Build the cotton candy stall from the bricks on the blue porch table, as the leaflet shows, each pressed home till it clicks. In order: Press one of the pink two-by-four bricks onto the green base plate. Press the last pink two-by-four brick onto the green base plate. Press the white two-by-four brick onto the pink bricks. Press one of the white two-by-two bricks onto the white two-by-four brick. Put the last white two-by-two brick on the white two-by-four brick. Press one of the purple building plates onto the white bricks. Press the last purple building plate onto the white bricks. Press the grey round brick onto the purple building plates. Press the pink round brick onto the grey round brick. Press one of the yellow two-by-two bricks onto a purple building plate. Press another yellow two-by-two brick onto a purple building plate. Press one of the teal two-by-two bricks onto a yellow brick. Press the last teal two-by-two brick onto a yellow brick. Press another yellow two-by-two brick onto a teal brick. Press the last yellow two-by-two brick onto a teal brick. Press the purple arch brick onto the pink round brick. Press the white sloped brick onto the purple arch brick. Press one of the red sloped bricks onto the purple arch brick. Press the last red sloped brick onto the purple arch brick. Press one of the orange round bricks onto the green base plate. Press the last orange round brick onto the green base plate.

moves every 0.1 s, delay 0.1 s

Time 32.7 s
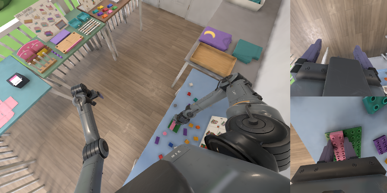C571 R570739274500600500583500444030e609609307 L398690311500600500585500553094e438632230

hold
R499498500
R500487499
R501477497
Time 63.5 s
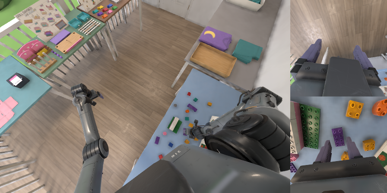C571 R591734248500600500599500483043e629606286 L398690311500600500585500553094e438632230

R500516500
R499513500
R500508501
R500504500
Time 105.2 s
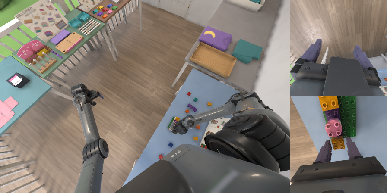C571 R558725257500600500583500445043e623615285 L398690311500600500585500553094e438632230

R505472503500498499500
R513479507500495499500
R522488512500493500500
R532493517500490500500
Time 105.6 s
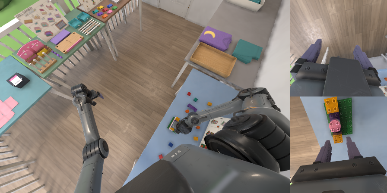C571 R561714258500600500585500448043e628607288 L398690311500600500585500553094e438632230

R539495521500487500500
R540499522500486500500
R539504521500487500500
R537513520500488500500
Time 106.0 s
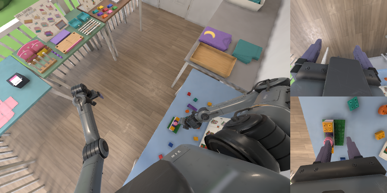C571 R577712267500600500593500464043e634591292 L398690311500600500585500553094e438632230

R534522518500489500500
R530529516500490500500
R526531514500491500500
R520525511500494500500
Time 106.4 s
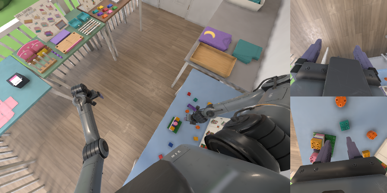C571 R592721275500600500598500481043e635588292 L398690311500600500585500553094e438632230

R513518507500496500500
R507510504
hold
hold
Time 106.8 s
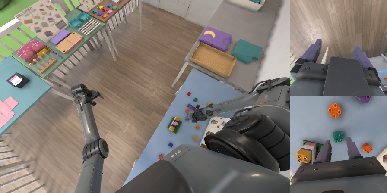C571 R599729278500600500599500488043e634592291 L398690311500600500585500553094e438632230

hold
R500508500500499500500
R500516500
R499519500
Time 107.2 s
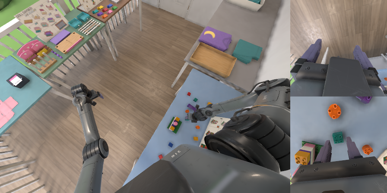C571 R599732279500600500599500489043e634593290 L398690311500600500585500553094e438632230

R499519501
R499515500
R500510500
R501505500
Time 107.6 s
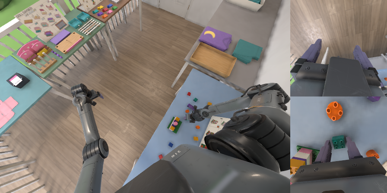C571 R599739279500600500599500489043e631600289 L398690311500600500585500553094e438632230

hold
hold
R500500500500500500460
R500500500500500500460
R500500500500500500460
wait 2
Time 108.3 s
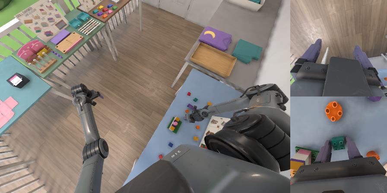C571 R599740279500600500599500489043e631601288 L398690311500600500585500553094e438632230

R500500500500500500466
R500498500
R500489500
R499478500
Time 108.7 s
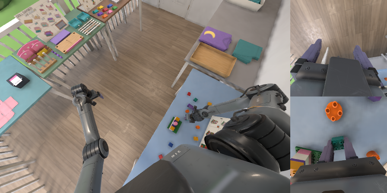C571 R599740279500600500599500489030e631601289 L398690311500600500585500553094e438632230

R495470500500502500500
R489466499500506500500
R480464498500510500500
R472465497500514500500
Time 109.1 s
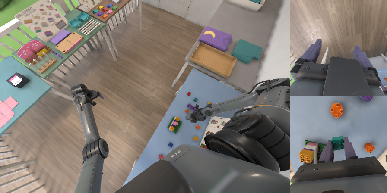C571 R596727278500600500599500485030e634591291 L398690311500600500585500553094e438632230

R467471497500516500500
R466479497500517500500
R466487498500517500500
R469493498500516500500
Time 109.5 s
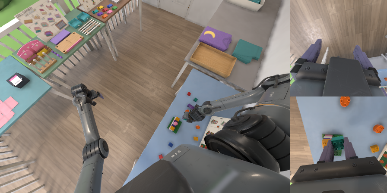C571 R583714277500600501593500462030e634587293 L398690311500600500585500553094e438632230

R476501498500512500500
R484507498499507500500
R492506499499504500500
hold
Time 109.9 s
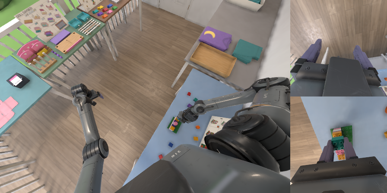C571 R572714276500600500584500446030e631595293 L398690311500600500585500553094e438632230

hold
hold
hold
R500506500
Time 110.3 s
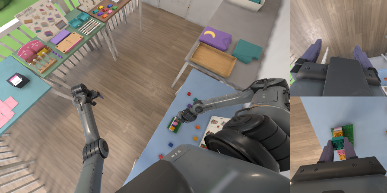C571 R571714276500600500583499444030e631596293 L398690311500600500585500553094e438632230

R500512500e496507501
R500514499
R500513501
R500511500
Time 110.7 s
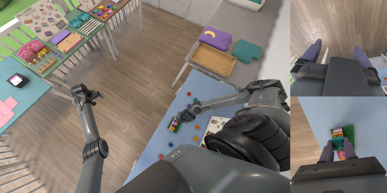C571 R571719276500600500583499445030e630598293 L398690311500600500585500553094e438632230

R500508500
R500507500
R500508500
R500508500
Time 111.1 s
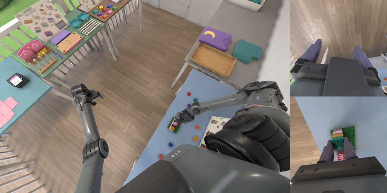C571 R571723276500600500583500445030e629601292 L398690311500600500585500553094e438632230

hold
hold
R500503500
R500501500500500500513
R500500500
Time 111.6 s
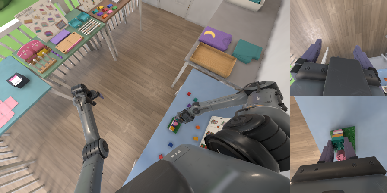C571 R571722276500600500583500445030e629601292 L398690311500600500585500553094e438632230

hold
hold
hold
hold
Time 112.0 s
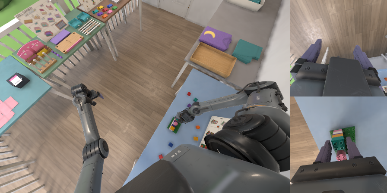C571 R571722276500600500583500445043e629601292 L398690311500600500585500553094e438632230

R500498500
R500488500
R502478502
R508478508
R514484513500501500500
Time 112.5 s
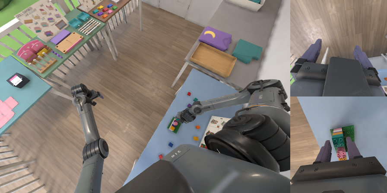C571 R571719276500600500583500445043e630597293 L398690311500600500585500553094e438632230

R524490521500503500500
R532495529500503500500
R537501533500503500500
R538506533500504500500
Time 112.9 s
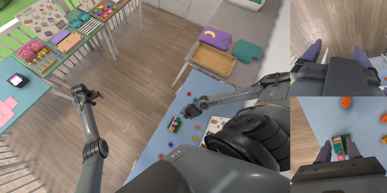C571 R582712286500600500581500442043e634585295 L398690311500600500585500553094e438632230

R537509533500504500500
R537510534500503500500
R537512534500503500500
R537514533501503500500
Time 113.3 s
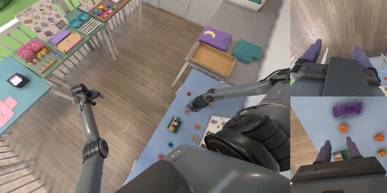C571 R599716301500600500578500438043e635579295 L398690311500600500585500553094e438632230

R536515532501503500500
R535516531500503500500
R535517532500503500500
R533517530500503500500
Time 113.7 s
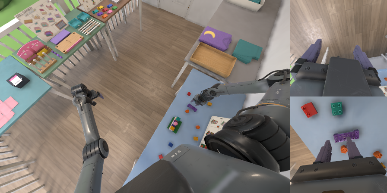C571 R615723315500600500575500434043e634583295 L398690311500600500585500553094e438632230

R526513523500503500500
R518509516
R510505508501501499500
hold
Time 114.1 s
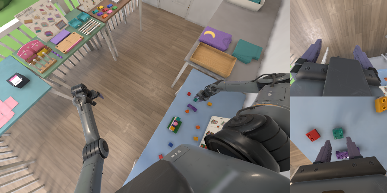C571 R627729326500600500573500431043e632590295 L398690311500600500585500553094e438632230

R500500500
R500500501500500500500
hold
R499501500
